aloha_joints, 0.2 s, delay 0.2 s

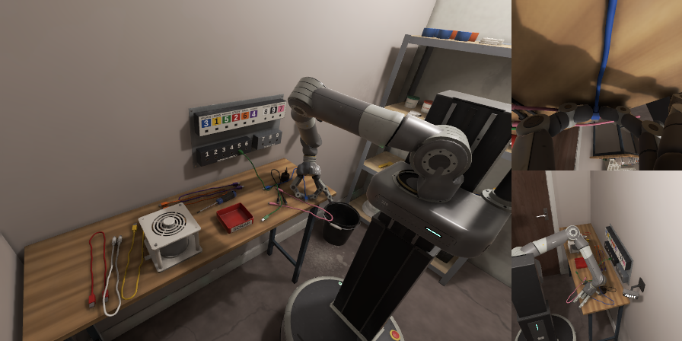R joints 69 79 -46 98 41 85 47, 4 -401 825, 30 39 -87, -75 66 4, 8, tips 0 -18 156, 30 122 160, 0 13 159, -30 111 167. Torso joints 903. Base. Camera 784 146 1562, -53 -64 -55, -80 60 7
[1.210, 1.372, -0.797, 1.703, 0.718, 1.489, 0.819, 0.06, 0.000, -0.018, 0.156, 0.030, 0.122, 0.160, 0.000, 0.013, 0.159, -0.030, 0.111, 0.167, 0.903, 0.000, 0.000, 0.000]

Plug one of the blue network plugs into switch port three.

[1.193, 1.298, -0.826, 1.736, 0.643, 1.523, 0.805, 0.00, 0.000, 0.000, 0.146, 0.030, 0.110, 0.169, 0.000, -0.015, 0.139, -0.030, 0.098, 0.174, 0.903, 0.000, 0.000, 0.000]
